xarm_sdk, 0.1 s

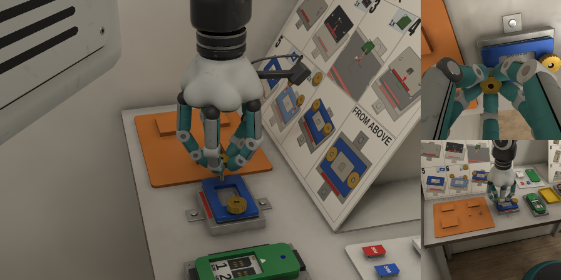R 507 -34 64, 0 0 -100, -87 49 0, 19, tips 0 -17 146, 16 -6 147, 10 14 147, -11 14 146, -17 -6 146. Camera -45 -233 427, 81 31 -50, 36 -93 -1
arm.set_servo_cartesian([506.6, -34.2, 63.7, 179.9, 0.0, -119.5])
arm.set_gripper_position(101)
arm.move_thumb(0.0, -17.2, 146.0)
arm.move_index(16.5, -5.7, 146.5)
arm.move_middle(10.1, 14.0, 146.5)
arm.move_ring(-10.5, 14.2, 146.1)
arm.move_little(-16.7, -5.7, 146.3)

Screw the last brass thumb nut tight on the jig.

arm.set_servo_cartesian([506.3, -35.1, 59.8, 179.8, 0.0, -108.0])
arm.set_gripper_position(23)
arm.move_thumb(0.0, -5.7, 139.2)
arm.move_index(-1.2, 0.1, 135.7)
arm.move_middle(0.0, -1.7, 135.6)
arm.move_ring(-1.1, -1.5, 136.1)
arm.move_little(0.6, 1.2, 136.1)
